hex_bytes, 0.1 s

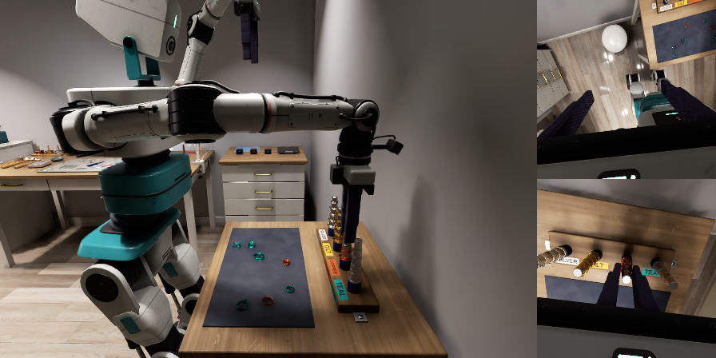R 173 312 545, 0 100 0, -2 0 -100, 21. L -54 -94 963, 0 100 0, -12 0 -99, 128. Base. Camera 420, -1 31 95, 100 2 0

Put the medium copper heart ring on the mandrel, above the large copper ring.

7FE7FD82C800800800FF2800800800800800800000800800800
